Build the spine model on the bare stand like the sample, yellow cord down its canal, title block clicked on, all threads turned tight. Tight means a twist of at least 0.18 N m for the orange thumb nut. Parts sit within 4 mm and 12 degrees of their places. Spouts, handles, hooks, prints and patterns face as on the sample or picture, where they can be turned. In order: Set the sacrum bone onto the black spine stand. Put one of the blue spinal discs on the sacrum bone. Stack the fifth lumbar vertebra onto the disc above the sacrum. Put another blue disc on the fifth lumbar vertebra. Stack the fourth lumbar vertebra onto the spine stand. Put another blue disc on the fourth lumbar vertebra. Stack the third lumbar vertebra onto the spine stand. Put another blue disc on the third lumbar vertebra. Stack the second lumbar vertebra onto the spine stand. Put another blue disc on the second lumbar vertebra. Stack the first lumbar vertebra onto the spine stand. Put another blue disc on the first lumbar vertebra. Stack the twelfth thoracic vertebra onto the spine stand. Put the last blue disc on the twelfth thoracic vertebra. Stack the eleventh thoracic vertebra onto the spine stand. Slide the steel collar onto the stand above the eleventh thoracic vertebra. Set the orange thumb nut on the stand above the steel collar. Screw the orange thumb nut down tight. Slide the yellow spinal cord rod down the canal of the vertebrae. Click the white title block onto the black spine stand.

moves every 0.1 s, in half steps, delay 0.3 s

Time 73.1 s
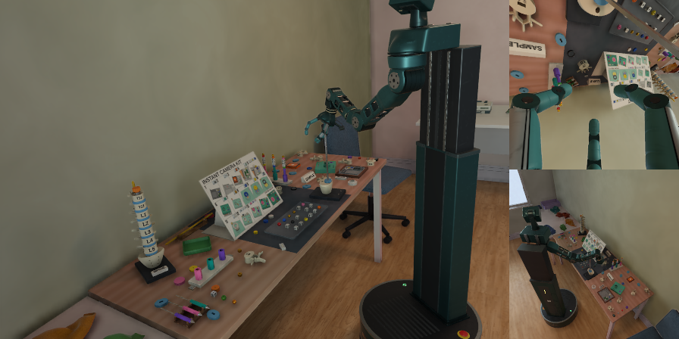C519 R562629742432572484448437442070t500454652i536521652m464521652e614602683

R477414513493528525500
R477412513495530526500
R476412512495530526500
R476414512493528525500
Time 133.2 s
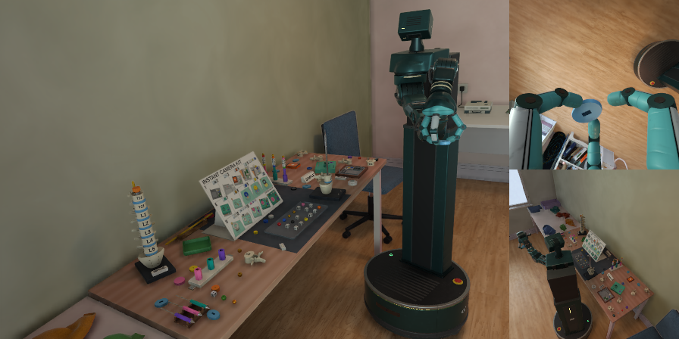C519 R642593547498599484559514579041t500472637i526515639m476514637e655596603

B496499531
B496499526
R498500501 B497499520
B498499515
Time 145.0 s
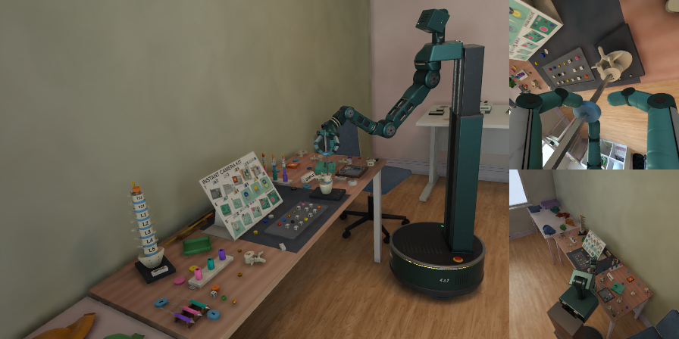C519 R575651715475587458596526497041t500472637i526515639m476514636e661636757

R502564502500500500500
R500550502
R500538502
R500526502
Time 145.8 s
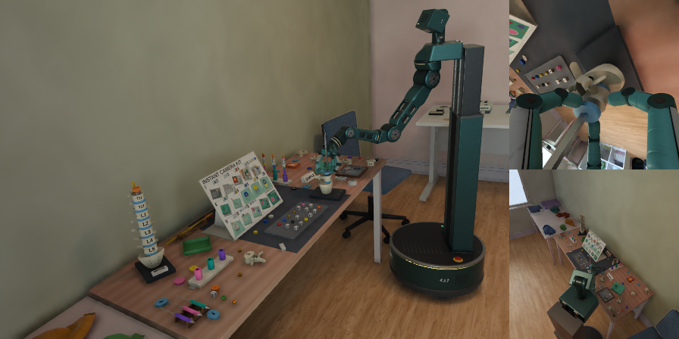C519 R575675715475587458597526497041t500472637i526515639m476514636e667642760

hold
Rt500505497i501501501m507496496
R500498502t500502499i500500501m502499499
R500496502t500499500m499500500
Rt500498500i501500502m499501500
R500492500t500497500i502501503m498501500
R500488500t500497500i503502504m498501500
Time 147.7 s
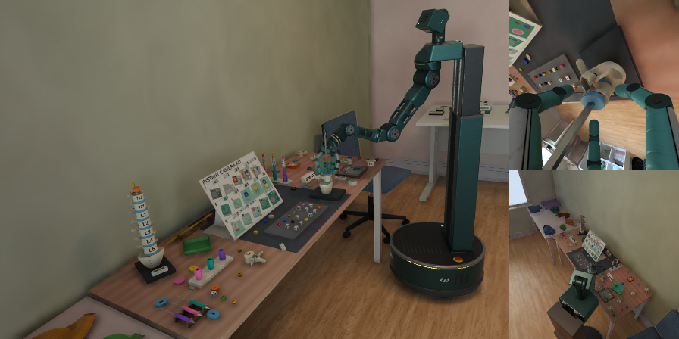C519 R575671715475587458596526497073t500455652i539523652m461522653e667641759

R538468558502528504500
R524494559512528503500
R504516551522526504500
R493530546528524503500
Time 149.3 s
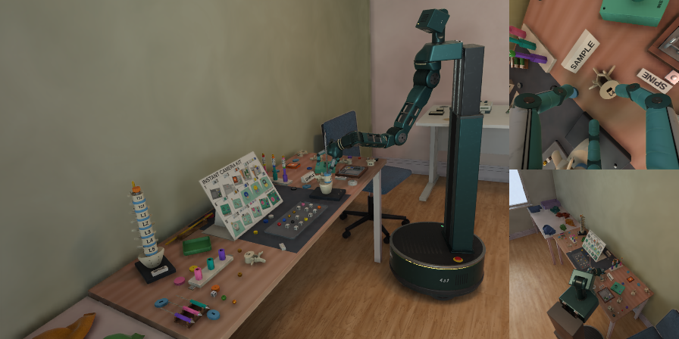C519 R577680753459587528578549461073t500455652i539523652m461522653e675647757

hold
hold
Rt500495500i507504500m505497500
Rm503498501
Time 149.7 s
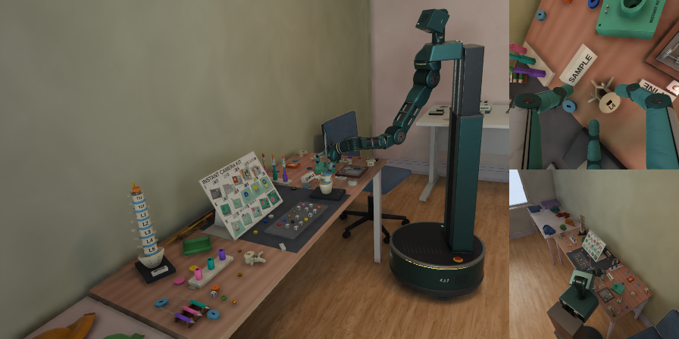C519 R576682757460584537575553461073t500455652i539523652m461522653e673645756

Rm503498501
Rt500498500i503502500m504498501
Rm504497500
Rm505497500
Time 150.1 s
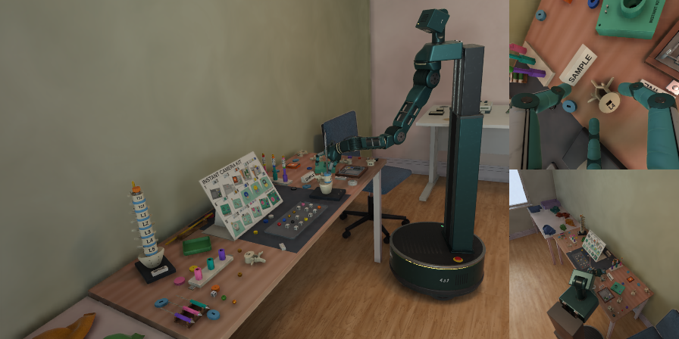C519 R576682757460584537575553461078t500451652i544526652m464521653e673645756

Rm505497499
Rm505497499
Rm505497499
Rm504498500
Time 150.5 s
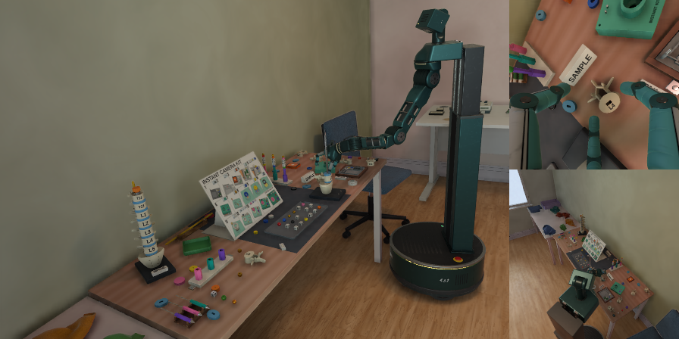C519 R577682757460584537575553461076t500450652i546527652m469518654e673645756

Rm504498500
Rm504498500
R500504498
R495518491500498500500
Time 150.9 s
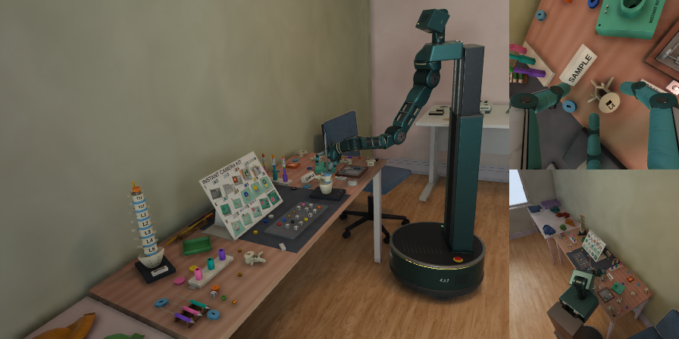C519 R577682757460584537575553461073t500450652i546527652m474515653e673645756

R491534487
R491542487502496500500
R495544491
R496540496
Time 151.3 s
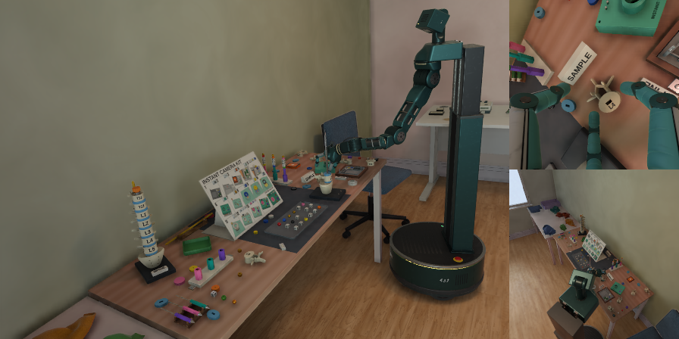C519 R576685756460584537576553461070t500450652i546527652m478513653e673645755

R498536498
R500530498
R500522500
R500512500
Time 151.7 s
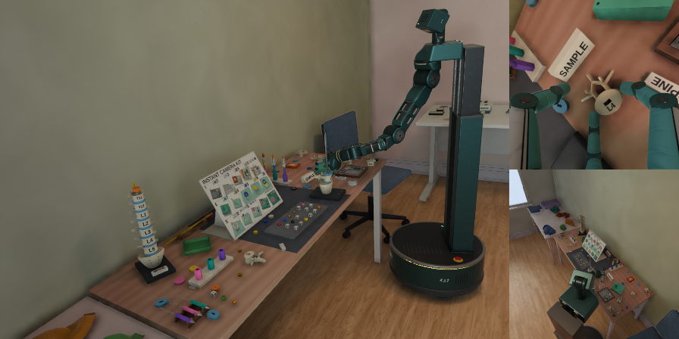C519 R575693755460584537576553463070t500450652i546527652m478513653e671643754

hold
hold
hold
Ri494496500m505497500
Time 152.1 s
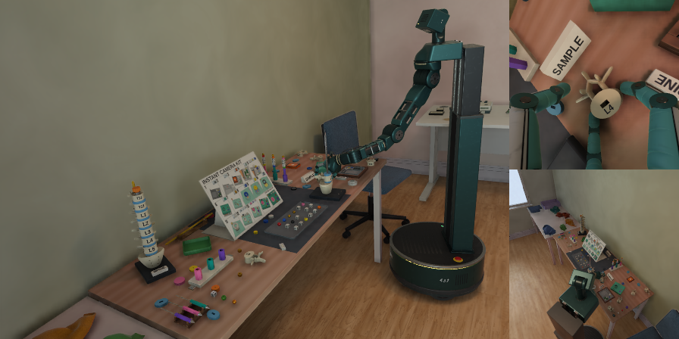C519 R575697754460584537576553463070t500450652i546527652m478513653e670642753

hold
hold
Ri493496500m506497499
Ri490494500m508495498
Ri487492499m510494496
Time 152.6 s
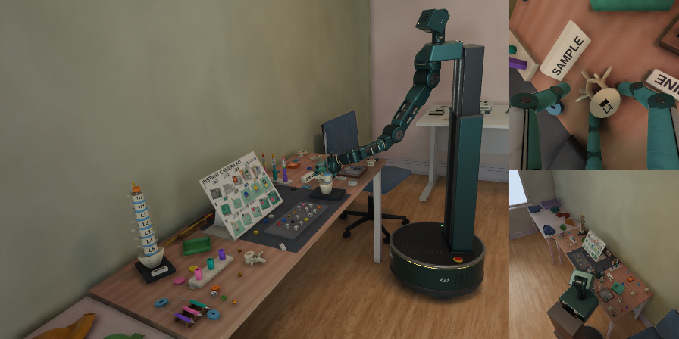C519 R575697754460584537576553463066t500450652i544525652m480512653e670642753

Ri484491498m512493495
Ri482490497m513492493
Ri481489496m514492492
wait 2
R500478500
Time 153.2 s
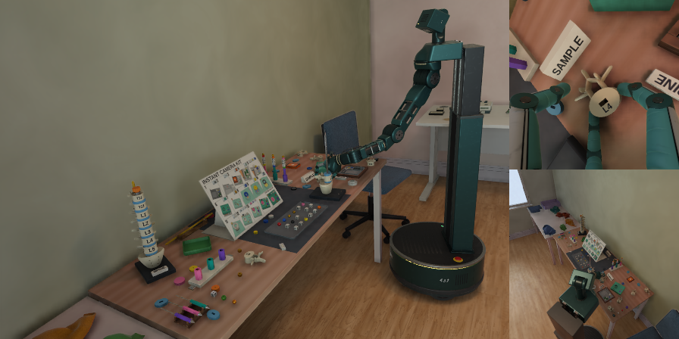C519 R575697754460584537576553463064t500450652i542524653m481511654e670642753

R498454500
R496426496
R497408492
R496396485500498500500
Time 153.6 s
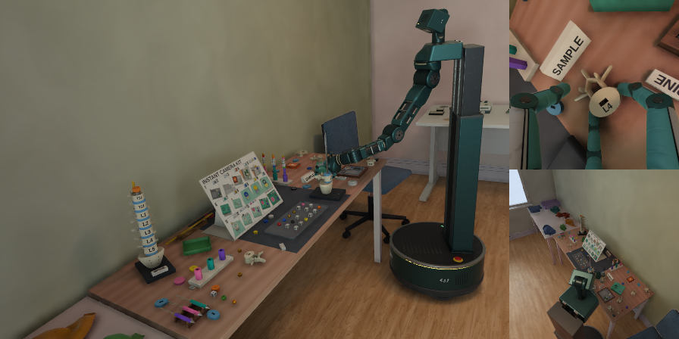C519 R575696754460584537576553463064t500450652i543525653m482511653e670642754

R492392479500496500500
R490390477500496500500
R491390475500496500500
R492390477500496500500
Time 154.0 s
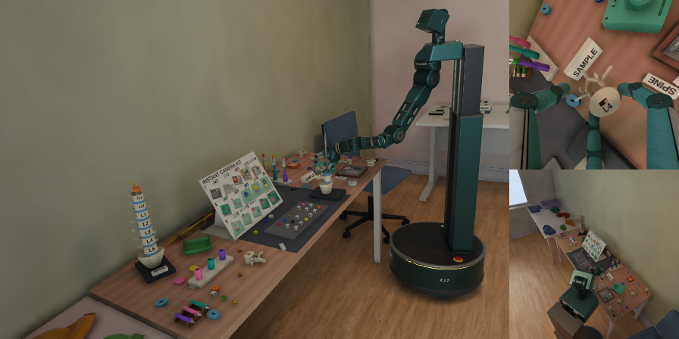C519 R574678753459584537576553463064t500450652i543525653m482511653e671643753

R493390475500494500500
R491392475
R491390475500496500500
R490390477502496500500
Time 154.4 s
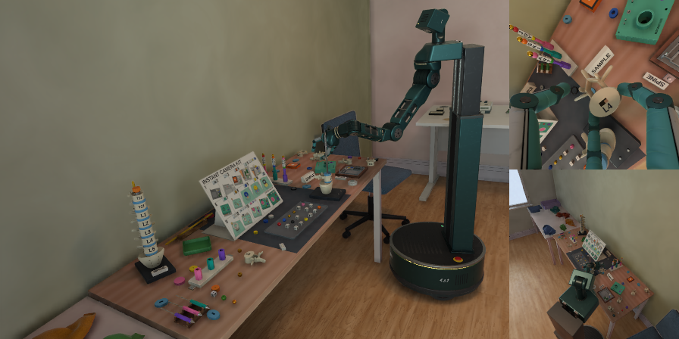C519 R572656748458584535577553465064t500450652i543525653m482511653e666637750

R490392477502494498500
R491392475500494498500
R491390475500494500500
R489394469500494500500
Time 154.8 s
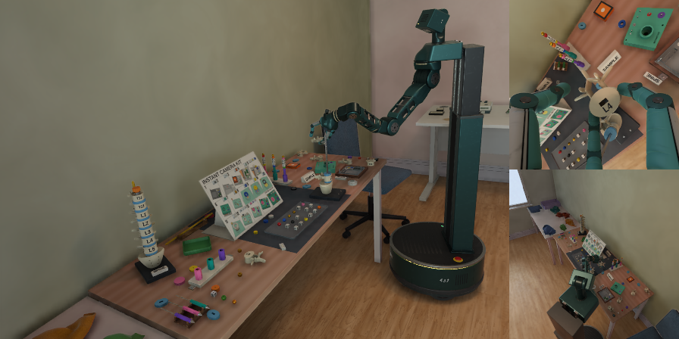C519 R570633743457584534578553468064t500450652i543525653m482511653e659627744

R486402460500494500500
R479434437502488500500
R469470416502484500500
R468502410502482500500
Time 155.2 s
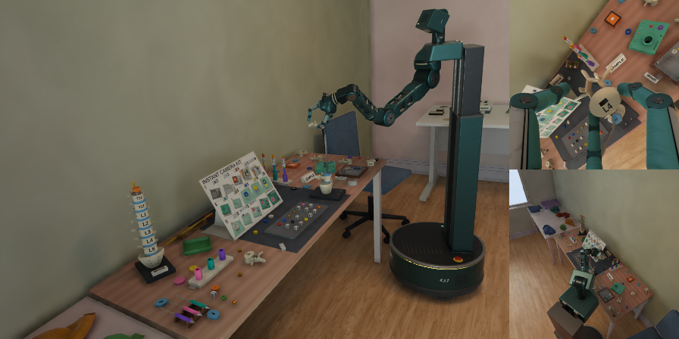C519 R569613738456584533580553471064t500450652i543525653m482510653e653612739

R474512423500486502500
R485512452498490502500
hold
hold
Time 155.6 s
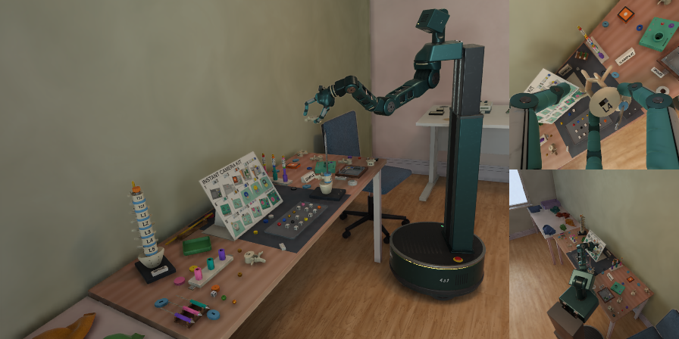C519 R563602722454584529583553480064t500450652i542525653m482510653e651598732

R502500504500500500500
R504502498
R524504485
R545506473502500498500
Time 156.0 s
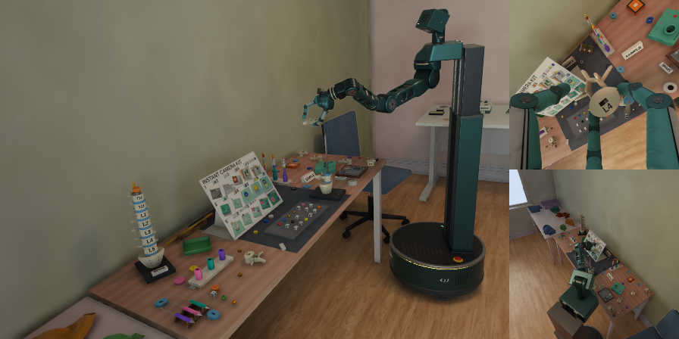C519 R561604715452584527583553484064t500450652i542525653m482510653e652595730

R549510473
R538514480502500498500
R519516492
R506512499
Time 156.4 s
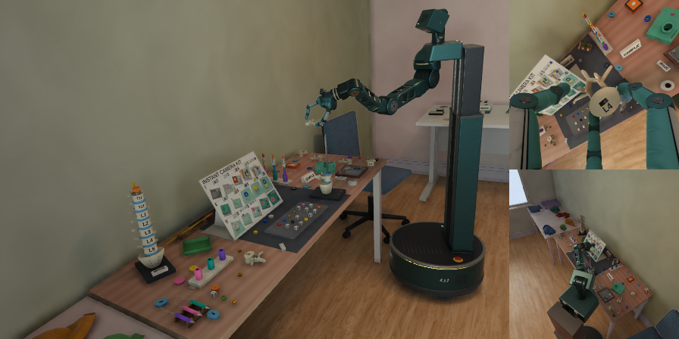C519 R565604713452584527583553484064t500450652i543525653m482510653e654598728

R500510502500502498500
R500510500
R500508500
R500508500
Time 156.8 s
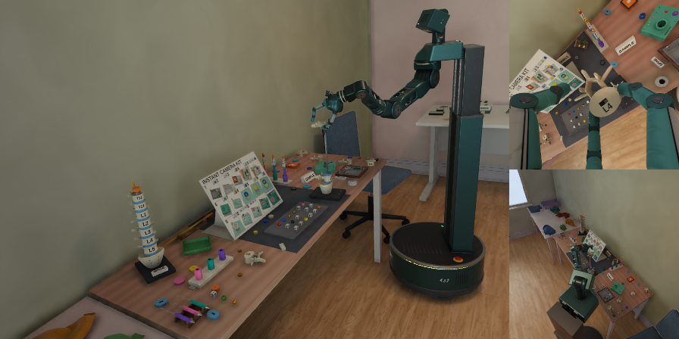C519 R570607710453584528584552484064t500450652i542525653m482510653e657602726

R500508500
R500506502
hold
R500500500
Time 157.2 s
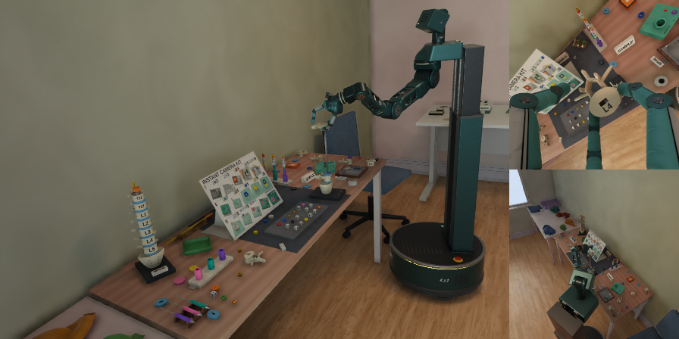C519 R571609710454584528584552484064t500450652i542525653m482510653e657603727

hold
R500500500
R500502500
R500512500500500502500
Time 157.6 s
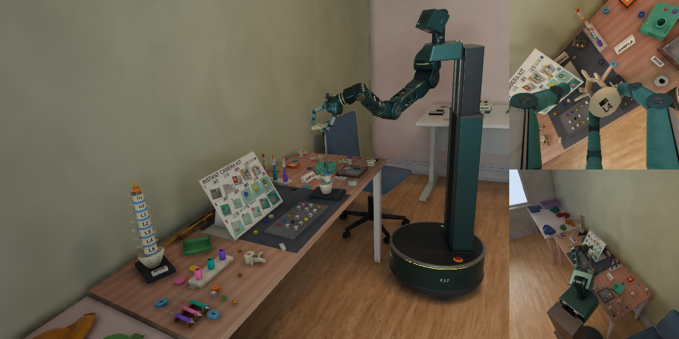C519 R570610710454584528584552484064t500450652i542525653m482511653e657603727

R500520498
R500522500
R500516500
R502512500
hold
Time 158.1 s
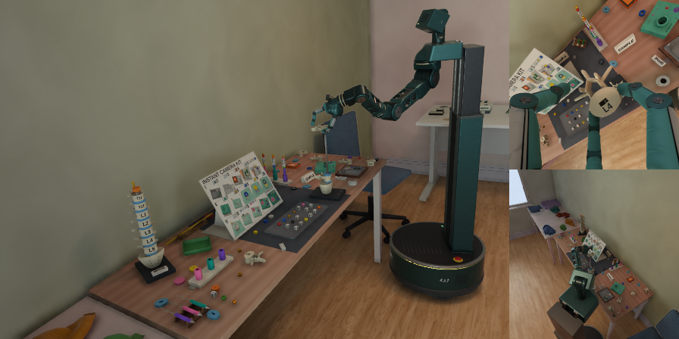C519 R570612710453584528584552484064t500450652i542525653m482511653e658605727

R500502500
R498502502
R500502502
R502504500
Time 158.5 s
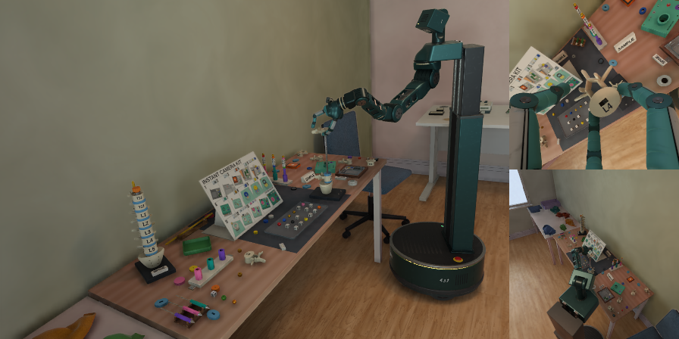C519 R571615710453584528584552484064t500450652i542525653m482511653e658607727

R502506498
R500506500
hold
hold
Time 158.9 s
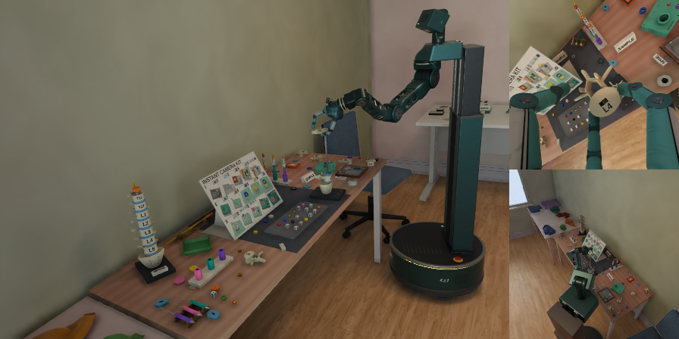C519 R570616710453584528584552484064t500450652i542525653m482511653e658607727

R500500500
hold
R500502500
R500514500
R500532502
R500552502
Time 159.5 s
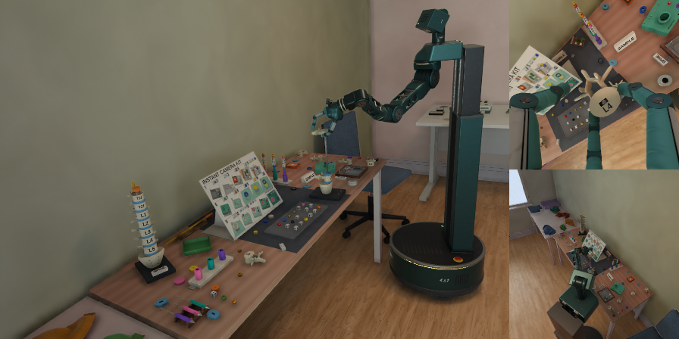C519 R570617710453584528584552484064t500450652i542525653m482511653e658608727

R500564502
R500574500
R500578500
R500582500
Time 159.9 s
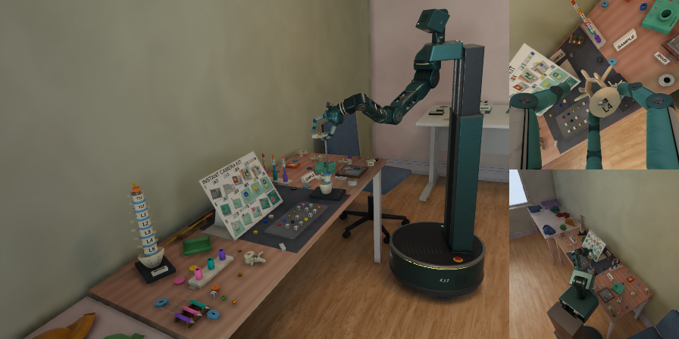C519 R570623710453584528584552484064t500450652i542525653m482511653e659611728

R500582500
R500582500
R500580500
R500576500
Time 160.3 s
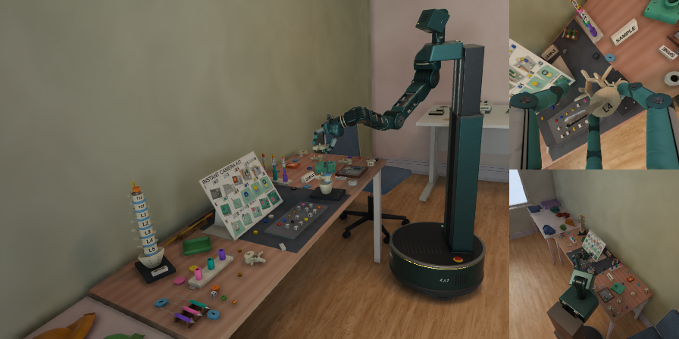C519 R570638710453584528584552484064t500450652i543525653m482511653e662618730

R500568502
R500554502
R500538500
R500526500
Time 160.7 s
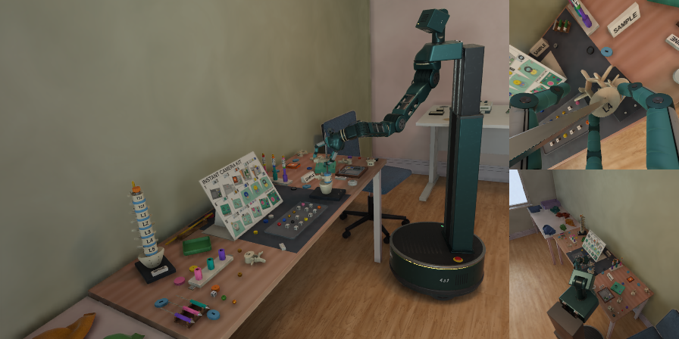C519 R570655710453584529584552484064t500450652i543525653m482511653e664622732

R500518500
hold
R500502500
hold
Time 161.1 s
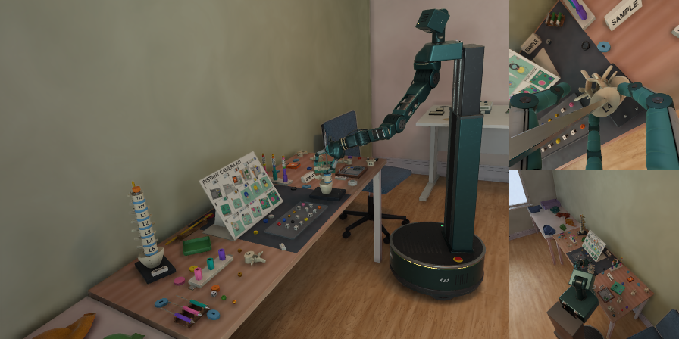C519 R570664710453584528584552484064t500450652i542525653m482511653e664622732

hold
Ri499499500m501500500
R500498500i500500501
Rt500499500i501500500m499500500
Rt500498500m499500500
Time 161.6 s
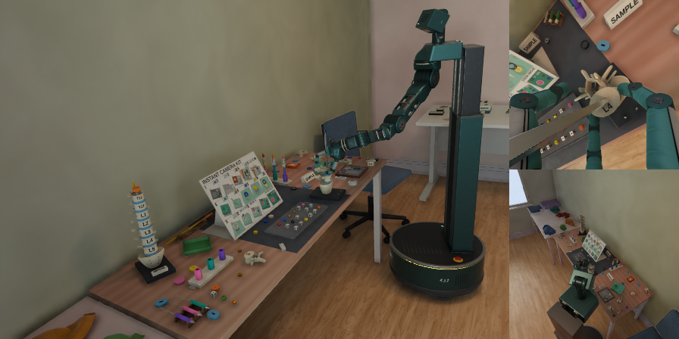C519 R570665710453584528584552484064t500450652i542525653m482511653e664622732

Rt500497500i501500499m498501500
Rt500496500i502501500m496502501
Rt500493500i506504499m480512501
Rt500496500i505503499m477513500
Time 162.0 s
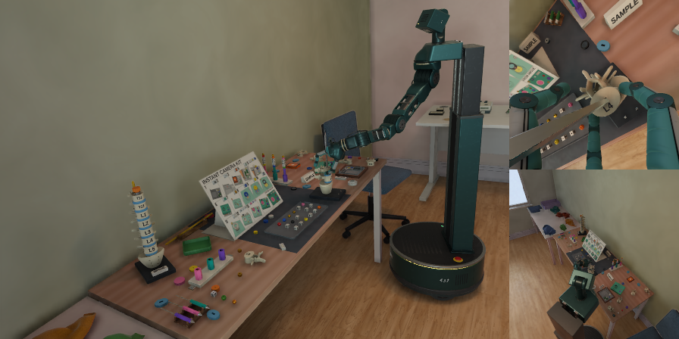C519 R570665710453584528584552484067t500450652i545526653m480511653e664622732

Rm479512499
Ri501500500m487507498
Rm493504499
Rm496502499
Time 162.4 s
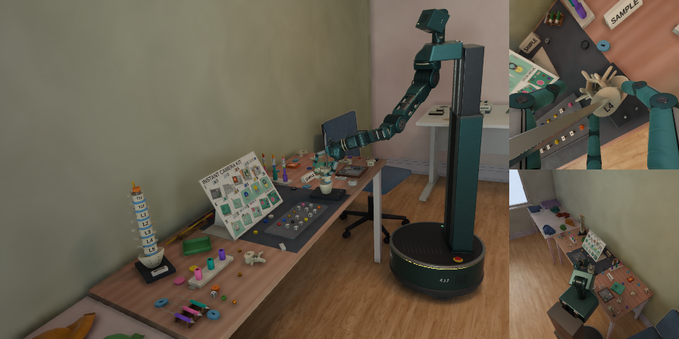C519 R570665710453584528584552484087t500443652i549528653m465520655e664622732

hold
R500498500
Rm499501500
hold
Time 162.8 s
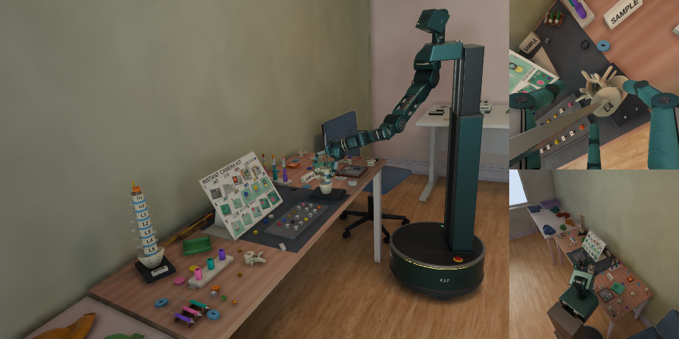C519 R570665710453584528584552484097t500443652i550529652m451528653e664622732

R500496500
R500492502
R500486502
R502480500
R502472500
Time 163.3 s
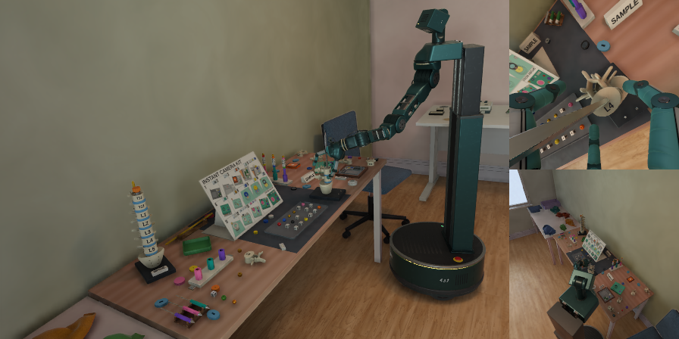C519 R570665710453584528584552484098t500443652i550529652m451528653e664622732

R500466500
R500472500
R500484500
hold
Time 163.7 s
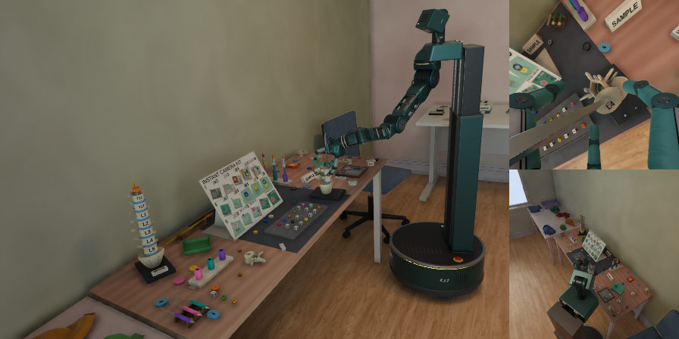C519 R571661710453584528584552484098t500443652i550529652m451529653e664623732

hold
R517488478500506504500t500503500i498499500m502499500
R538476452497512510500t500508500i493496500m507496500
R556476430492518515500t500512500i490494500m510494500
